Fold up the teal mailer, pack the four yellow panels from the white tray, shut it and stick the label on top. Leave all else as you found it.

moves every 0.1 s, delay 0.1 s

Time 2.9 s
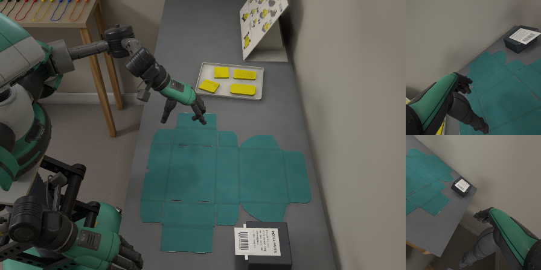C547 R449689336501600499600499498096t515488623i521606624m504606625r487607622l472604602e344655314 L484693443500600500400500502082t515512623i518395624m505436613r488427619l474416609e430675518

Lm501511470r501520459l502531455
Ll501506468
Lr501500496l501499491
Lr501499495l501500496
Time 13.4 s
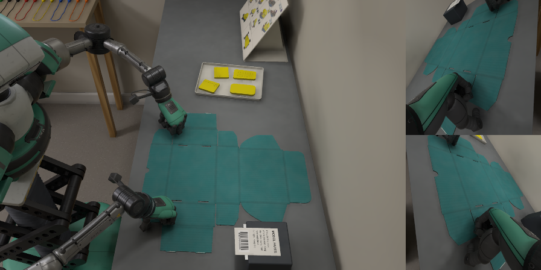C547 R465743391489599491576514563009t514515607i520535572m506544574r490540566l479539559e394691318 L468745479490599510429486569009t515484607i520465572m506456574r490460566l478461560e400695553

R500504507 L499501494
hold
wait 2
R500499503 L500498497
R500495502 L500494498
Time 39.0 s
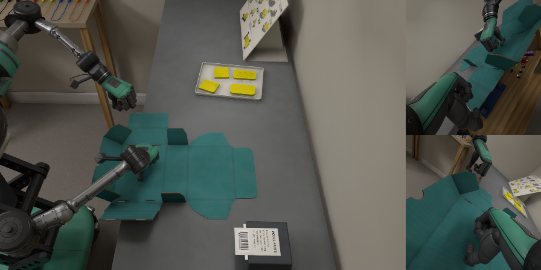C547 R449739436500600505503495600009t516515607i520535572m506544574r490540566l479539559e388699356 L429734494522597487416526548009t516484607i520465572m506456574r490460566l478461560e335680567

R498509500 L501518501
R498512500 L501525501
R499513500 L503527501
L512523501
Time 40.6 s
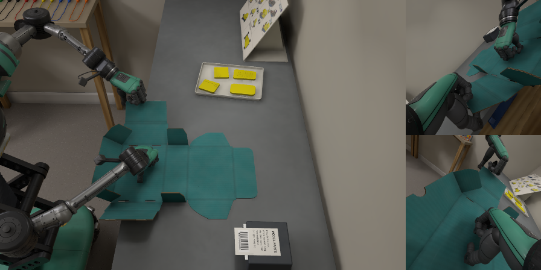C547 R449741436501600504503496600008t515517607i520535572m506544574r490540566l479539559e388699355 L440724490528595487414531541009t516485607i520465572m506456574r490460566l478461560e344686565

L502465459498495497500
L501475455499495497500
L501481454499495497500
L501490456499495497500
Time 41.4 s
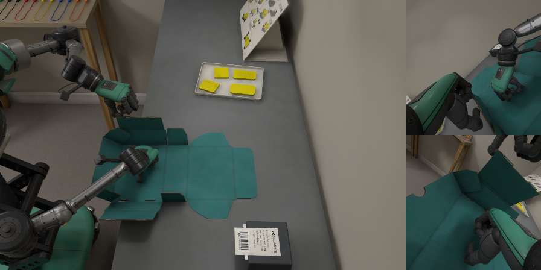C547 R449741436501600504503496600008t516517607i520535572m506544574r490540566l479539559e388699355 L441706458537592488412539528009t515484607i520465572m506456574r490460566l479461560e374695548

L502504524501502502500e481491519
L501505542501504503500
L500507549501506504500
L496512549502509505500
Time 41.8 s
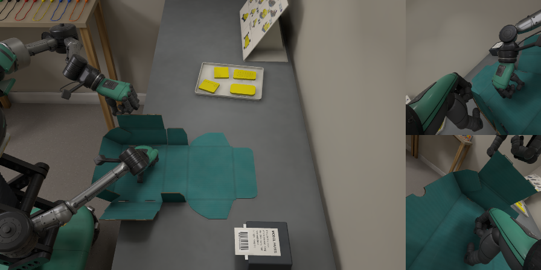C547 R449741436501600504503496600008t516517607i520535572m506544574r490540566l479539559e388699355 L441707464535593488412537530009t516484607i520465572m506456574r490460566l479461560e368692553

L493515547503511507500
L489510544503513508500
L487499540503513507500
L488487528502510504500
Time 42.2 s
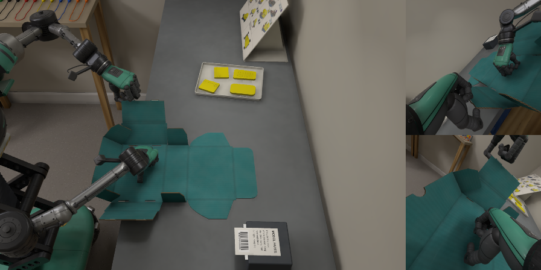C547 R449741436501600504503496600008t516517607i520535572m506544574r490540566l479539559e388699355 L437712483525596487415528544009t516484607i520465572m506456574r490460566l479461560e349685564

L491483514501507502500
L496488505
L499496501
hold
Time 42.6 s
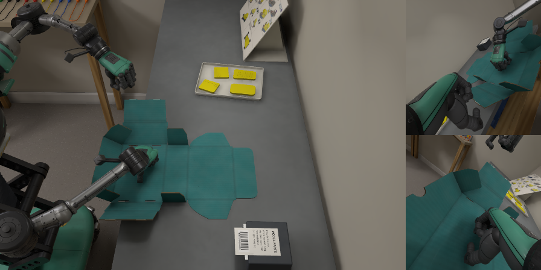C547 R449741436501600504503496600008t515517607i520535572m506544574r490540566l479539559e388699355 L432706491521597486419525554009t516484607i520465572m506456574r490460566l479461560e341681566

hold
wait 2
L503501501
L504502501
hold
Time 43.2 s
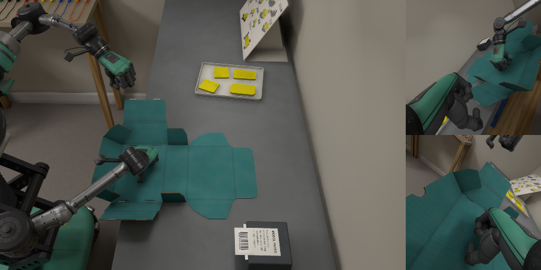C547 R449741436501600504503496600008t515517607i520535572m506544574r490540566l479539559e388699355 L432706491521597486419525553009t516484607i520465572m506456574r490460566l479461560e341681566

hold
hold
L508498494501506502500t502491500i502489522
L515495487502512503500t501494499i497465534
L519493483502515503500t500501500i497461531
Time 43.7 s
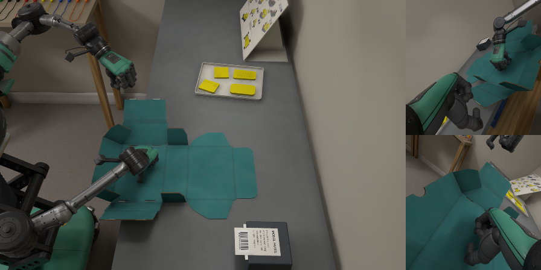C547 R449741436501600504503496600008t515517607i520535572m506544574r490540566l479539559e388699355 L433706491520597486419524554009t516484607i520465573m506456574r490460566l479461560e343682565

L518494482502515502500t499506500i495471512
L517493483502515502500i497484503e533506485
L516494484502514502500
L511496490502509501500
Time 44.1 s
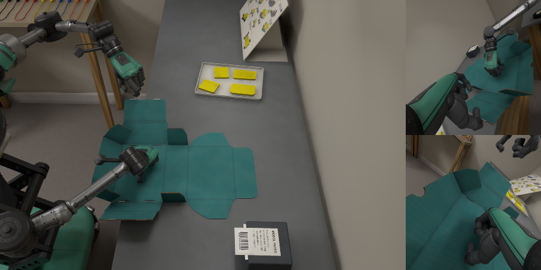C547 R449741436501600504503496600008t516517607i520535572m506544574r490540566l479539559e388699355 L440703483513598486433519572028t516484607i517426606m506456574r490460566l479461560e358686560

hold
hold
L501501501
Li500499501
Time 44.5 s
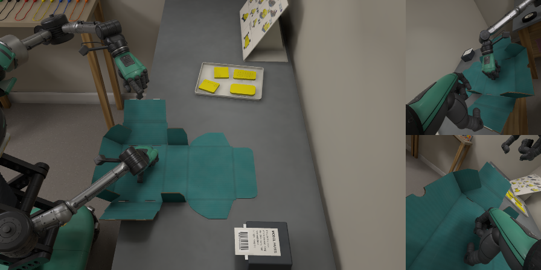C547 R449741436501600504503496600008t516517607i520535572m506544574r490540566l479539559e388699355 L442702481511599487439517578030t516484607i516422607m506456574r490460566l479461560e363687557

Lt501502504i500496506m500500505
Lt503508512i501488514m499498521
Lt499517516i504478516m499478543
Lt498523512i505478510m500445545
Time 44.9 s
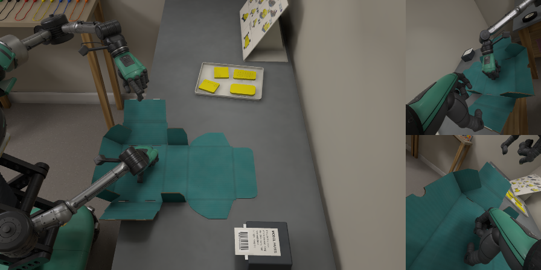C547 R449741436501600504503496600008t515517607i520535572m506544574r490540566l479539559e388699355 L442702481511598486439517577040t518489615i516413618m505457587r490460566l479461560e363687557

Lt499519505i505489504m501446529
Lt500511500i505498501m501459509
Lt499504499i503499500m501482500
hold
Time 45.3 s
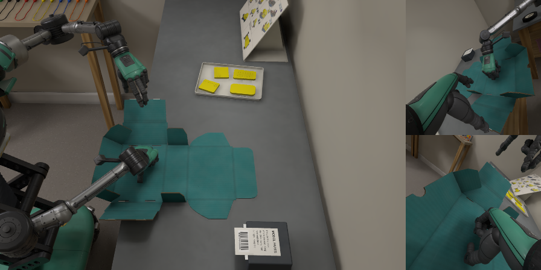C547 R449741436501600504503496600008t515517607i520535572m506544574r490540566l479539559e388699355 L442702481511598486439517577096t516511623i523397625m506399626r490460566l479461560e363687557

L503501500t499496501i501502500m500503499
L508502497501503500500t500491501i500509500m500511499
L514504494502507499500t500489501i500513501m500512500
L519505491503511499500t500487500i500512500m500513500
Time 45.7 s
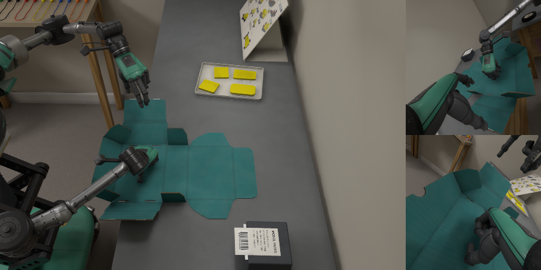C547 R449741436501600504503496600008t515517607i520535572m506544574r490540566l479539559e388699355 L443702480511599487440517578093t515508624i524400625m506400625r490460566l479461560e365687556

R500510501 L521506489504512498500t500489500i500512500m500513500
L522506489505512498500t500488500i500511500m500512500
L523507489505512497500t500487500i500512500m500512500
L523506489504513497500t500488500i500512500m500512500
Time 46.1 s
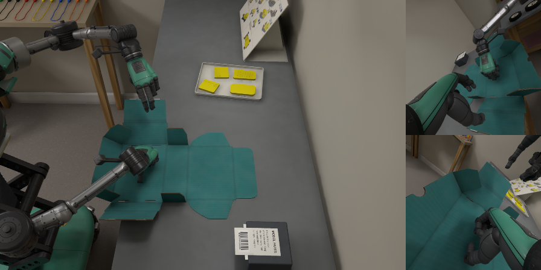C547 R449741436501600504503496600008t516517607i520535572m506544574r490540566l479539559e388699355 L452705476511599491456513589059t515491625i523417625m506418625r490460566l479461560e374689549

L523506489504513498500t500490500i500512500m500512500
L522506489504513498500t500491500i500505500m500505500
L522506489504512498500t500492500i500505500m500505500
L523507490505512497500t500498499
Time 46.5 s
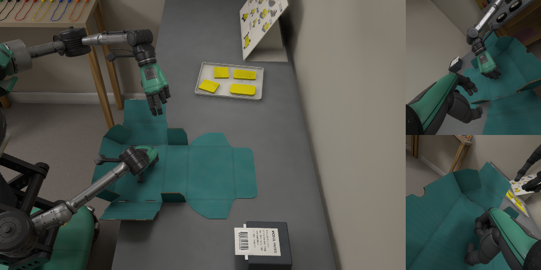C547 R449741436501600504503496600008t516517607i520535572m506544574r490540566l479539559e388699355 L461707471513599495474509596035t515479625i524429626m506429625r490460566l479461560e383689539

L523507490505512497500t501489497i499509498m500508498r500500498l500500498
L523509489504513497500t500501500i500501500m501500500r499500500l501500500
L522512489504512498500t500492499i500503499m500503499r500500499l501500499
L519519491503509498500t499503501i501497501m500497501r500500501l500500501
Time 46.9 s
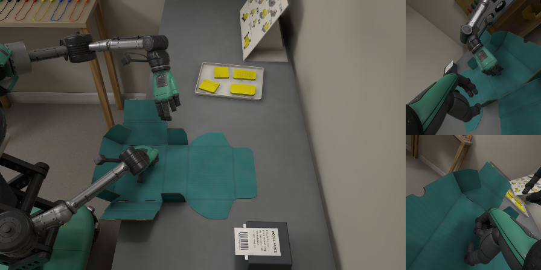C547 R449741436501600504503496600008t516517607i520535572m506544574r490540566l479539559e388699355 L470710467516599498492503600024t516473623i523434625m507434624r490460565l479461559e391687527

L516524495502506499500t500498500i500501500m500501500
L511524498501503499500t500503501i500498501m500498501
L506519500
L503511500
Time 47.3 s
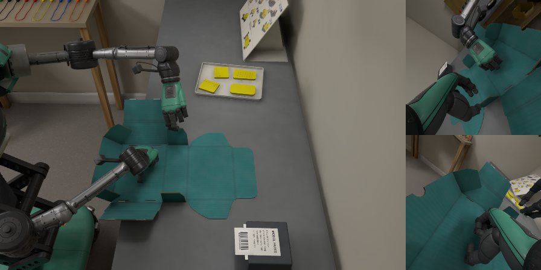C547 R449741436501600504503496600008t516517607i520535572m506544574r490540566l479539559e388699355 L475717465517599500500500600024t515472624i523434625m507433625r490460566l478461560e395688518

hold
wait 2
L501501501
L502503501t500497500i500504500m500503500
L503510501t500495500i500506500m500505500
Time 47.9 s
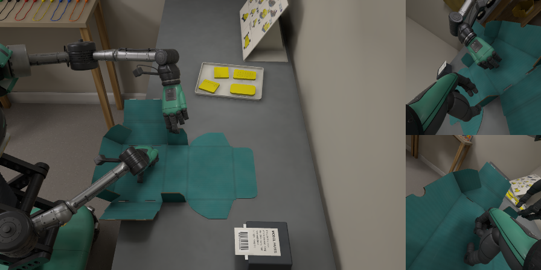C547 R449741436501600504503496600008t516517607i520535572m506544574r490540566l479539559e388699355 L475720465518598500499500600027t515474624i523432626m506432625r490460566l478461560e395689518

L504517501i500506500m500505500e500503500
L505522501t500496500i500506500m500505500
L505521501t500496500i500506500m500505500
L504514500t500496500i500506500m500505500
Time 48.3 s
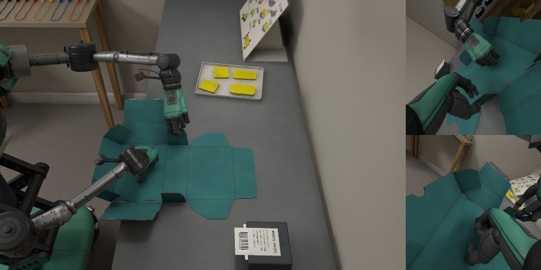C547 R449741436501600504503496600008t516517607i520535572m506544574r490540566l479539559e388699355 L476725465518598500499500600016t515469624i523439626m506437625r490460566l478461560e395690518

Lt500496500i500507499m500505500
Lt500496500i500507499m500505500
Lt500496500m500505500
Lt500495500i500503500m500506500
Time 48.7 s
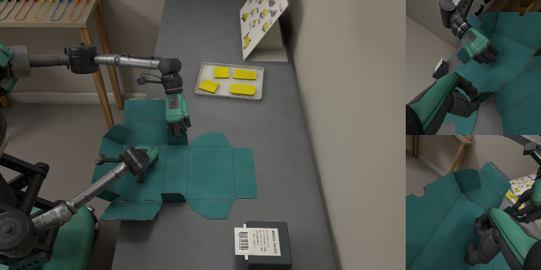C547 R449741436501600504503496600008t516517607i520535572m506544574r490540566l479539559e388699355 L477729465518598500499500600004t515464624i524447625m506444626r490460566l478461560e395691517

Lt500494498i499503499m500502499
Lt501483493i498508496m499506495r500500498l501500498
Lt503473487i496514493m499510492r500500497
Lt503472486i496515493m499512493l501500497
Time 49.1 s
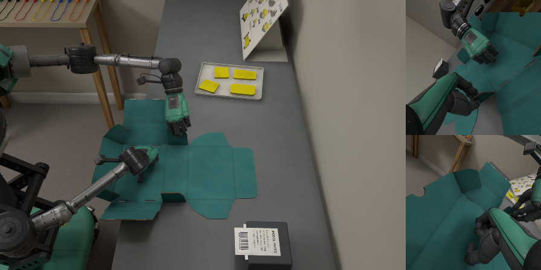C547 R449741436501600504503496600008t516517607i520535572m506544574r490540566l479539559e388699355 L477729465518598500499500600000t515463625i524448626m506447625r490460566l478461560e395691517

Li496516493r500500497
Lr500500497l501500498
Ll501500498
Lt502472487r500500497l500500498
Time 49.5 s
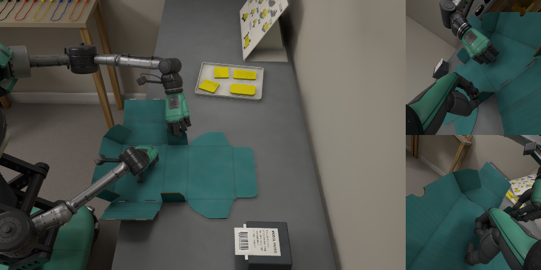C547 R449741436501600504503496600008t516517607i520535572m506544574r490540566l479539559e388699355 L477729465518598500499501600000t517461624i527449625m508449624r490460562l479461556e395691517

hold
R499511501 L499500501501500497500m497510495r500499497l500500498
R499512501 L496498501501500492500
R499513501 L492497501500500487500t502471486i492515493r500499498l500499498
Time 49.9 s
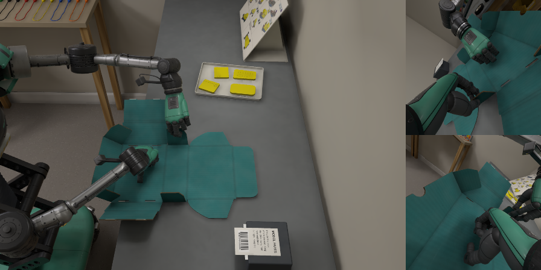C547 R449741436501600504503496600008t516517607i520535572m506544574r490540566l479539559e388699355 L477728465521598500499500600000t517461624i528449625m508449624r490460558l479460554e395692518

L488496501500501483500
L485496500500501480500
L484497499500500478500i495516492r499499499l500499499
L483498499499500478500
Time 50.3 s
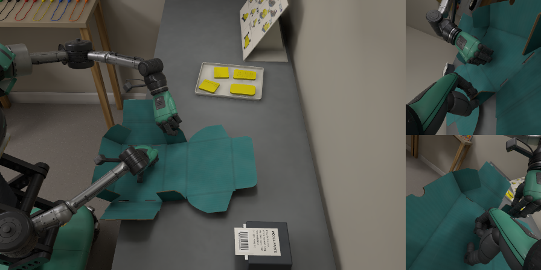C547 R449741436501600504503496600007t516517606i520535572m506544574r490540566l479539559e388699355 L473727465544590501499500600000t515461624i523448625m508449624r490459557l478460552e387696531

L483499499499500478500e474505531
L483502499500500479500t503472486r500498499l500499499
L483504497500501481500
L484506497500501486500
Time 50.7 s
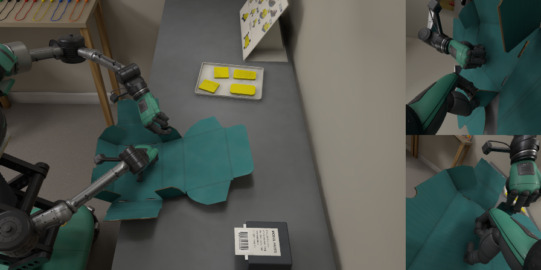C547 R448741437501600504503496600007t517518606i520535572m506544574r490540566l479539559e388699356 L467726465569572501498500600000t517462624i528450625m507449624r490457556l478458551e377699544

L484509497500501493500
L485511498501501501500t503471486m498508495
L485512499501501508500
L485515500501501512500
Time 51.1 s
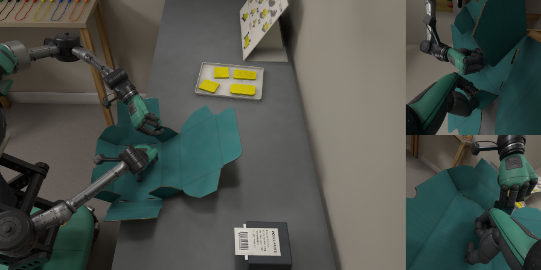C547 R448741437501600504503496600006t516518606i520535572m506544574r490540566l479539559e388699356 L461726464576565500499500600000t515462624i527450625m507450623r490457556l478458551e371700548

L486517500500501515500t507471486i492516492m499507497
L488519500501501516500t506471486i493512494m499510494
L490520500501500516500
L493520500501500514500t507473488i496515493
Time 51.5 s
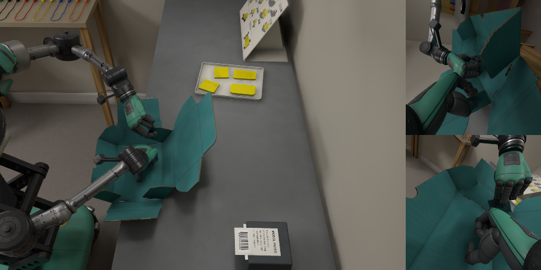C547 R448741437501600504503496600006t515518606i520535572m506544574r490540566l479539559e388699356 L456728464564577500499501600000t511460623i524448625m509449623r490457556l478458551e371699549

R502512499 L496520500501501513500
L499519500501501510500
L501517501501500507500
L502516501501500505500
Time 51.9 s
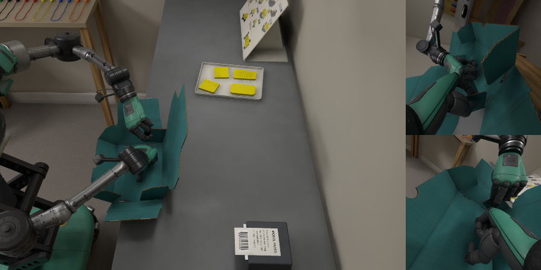C547 R448741437501600504503496600006t515518606i520535572m506544574r490540566l479539559e388699356 L452731463554584499499501600000t511460623i520448625m508449623r490457556l478458551e373699547

hold
hold
hold
R499496499500500501500t502506501i502506514
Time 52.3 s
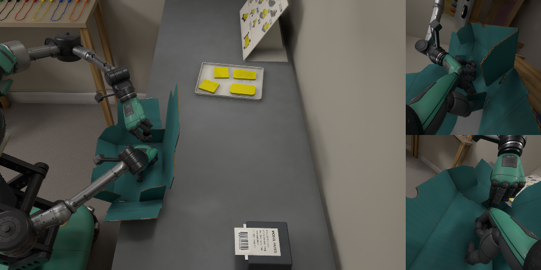C547 R448741437501600504503496600006t515518606i520535572m506544574r490540566l479539559e388699356 L452731463553585500499501600000t511460623i520448625m508449623r490457556l478458551e373700547

R496481499500500500500t502509499i498531534
R496467496501501500500t502502500i498536532
R494464491501502500500t500494500i495535519e496484486
R492460485501503501500t499491501i497519505e494482482
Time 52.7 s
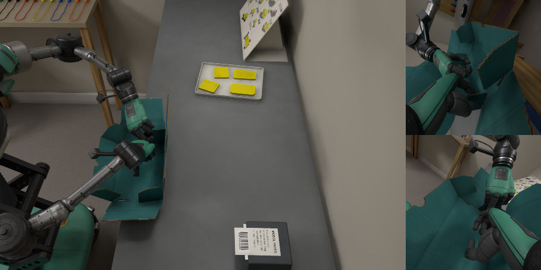C547 R446733435501600504504496600016t517523606i519564605m506544574r490540566l479539559e388697353 L453733463553585500499501600000t511460623i520448625m508449623r490457556l478458551e373700547

R490456482501503500500i497510501e493482480
R486458477500501498500e489485476
R482463471499498496500i499502500e483486472
R477472465499496493500
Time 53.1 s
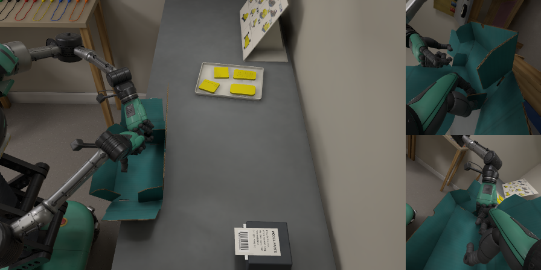C547 R441715427504600504507495600030t516516607i516578607m506544574r490540566l479539559e385690345 L453733463552585500499501600000t511461623i519448625m508449623r490457556l478458551e373700547

R473478462498494491500
R471483460497493490500
R472484461497492489500
R477488468498493491500
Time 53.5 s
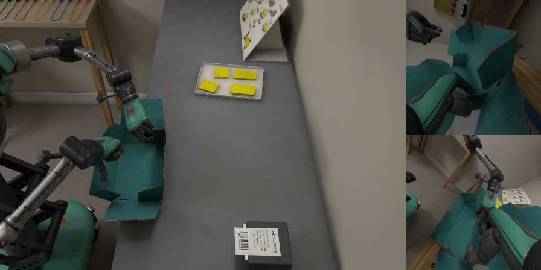C547 R430706411518598502498498600030t516516607i516578608m506544574r490540566l479539559e373686330 L453733463552585500499501600000t511461623i519448625m508449623r490457556l478458551e373700547

R484491476499495494500
R492496487499497497500
hold
hold
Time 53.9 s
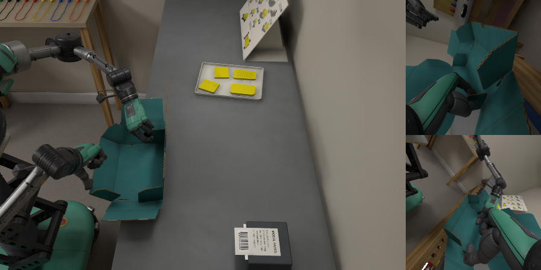C547 R424703403526596502492500600030t516516607i516578608m506544574r490540566l479539559e363685322 L453733463552585500499501600000t511461623i519448625m508449623r490457556l478458551e373700547

hold
hold
R502501500
R503501500
hold
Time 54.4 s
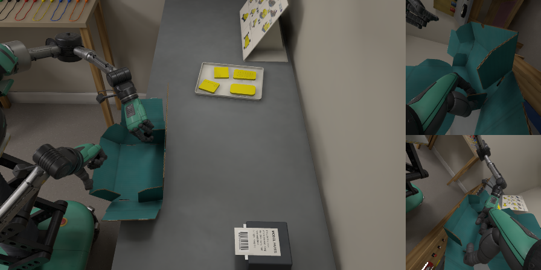C547 R424703403526597502492500600030t516516607i516578608m506544574r490540566l479539559e363685322 L453733463552585500499501600000t511461623i519448625m508449623r490457556l478458551e373700547

hold
R502501500
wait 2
Rt500498503i500503505m500500504
Rt502491512i502512514m499502521
Rt500482516i505523516m499523542
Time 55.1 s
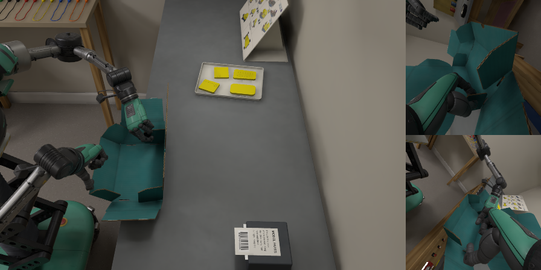C547 R424703403526597502492500600031t516515608i516579609m506544575r490540566l479539559e363685322 L453733463552585500499501600000t511461623i519448625m508449623r490457556l478458551e373700547

Rt499477512i507524510m500555545
Rt498482505i506513503m501554529
Rt500489500m501541509
Rt499496499i502500500m501518500
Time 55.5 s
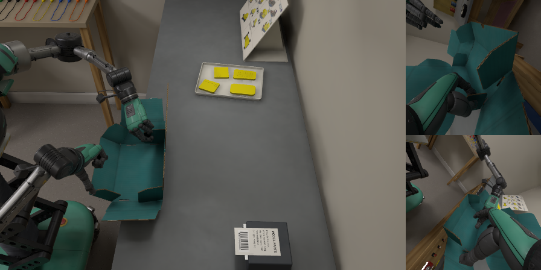C547 R424703403526597502492500600090t516492624i522606624m505588625r490540566l479539559e363685322 L453733463552585500499501600000t511461623i519448625m508449623r490457556l478458551e373700547

Ri501501500
hold
R501501500t500507501i500493501m500497500
R502503500t500513501i500488501m500491500
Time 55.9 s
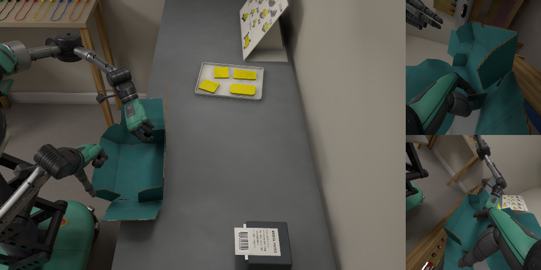C547 R424703403526597502492500600096t515488623i524606624m506606625r490540566l479539559e363685322 L453733463552585500499501600000t511461623i519448625m508449623r490457556l478458551e373700547

R502505500t500517501i500488501m500488500
R503507500t500514501i500488500m500488500
R503507500t500514500i500488500m500488500
R503507500t500513500i500489500m500488500
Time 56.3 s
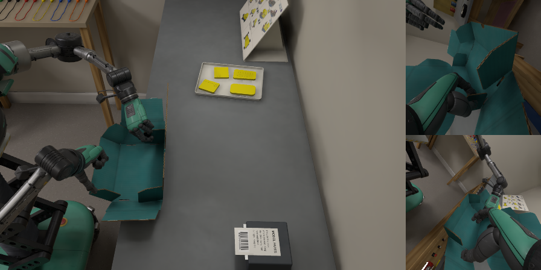C547 R425704403526597502492500600077t515503624i524594626m506596625r490540566l479539559e363686322 L453733463552585500499501600000t511461623i519448625m508449623r490457556l478458551e373700547

R503506501t500512500i500489500m500488500
R503506501t500510500i500488500m500488500
R503506500t500509500i500488500m500488500
R502507500t500502500i500494500m500490500e499498499
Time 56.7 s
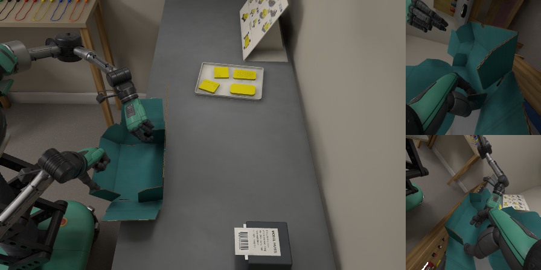C547 R425707403526597502492500600045t515519625i524577626m506579625r490540566l479539559e363687322 L453733463552585500499501600000t511461623i519448625m508449623r490457556l478458551e373700547

R503507500t500502500i500496500m500495500
R503506500m500499500
R503506500t500508498i499494499m500497499r500500498l500500499
R502506500t500501500i500499500m500499500r499500500l499500500
